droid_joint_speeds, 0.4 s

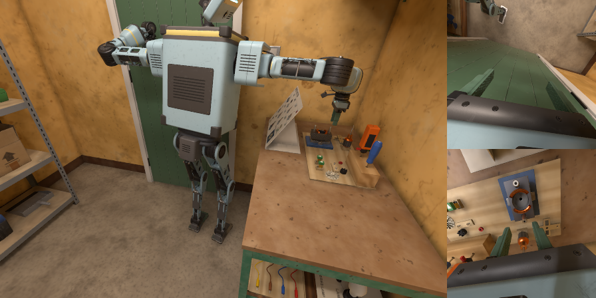R joints 88 104 -92 98 -89 73 -108, 262 -644 160, 0 0 -100, 98 21 0, 44. L joints 106 113 -66 127 -74 113 -148, 191 516 368, 1 0 -100, -26 96 0, 110. Torso joints 500. Base. Camera -931 -560 602, 77 37 -52, 45 -90 1

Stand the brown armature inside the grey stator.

[-0.03, -0.20, 0.16, -0.87, 0.16, 0.17, -0.68, 0.60, 0.00, 0.00, 0.00, 0.00, 0.00, 0.00, -0.01, 0.00, 0.000, 0.000, 0.000, 0.000]
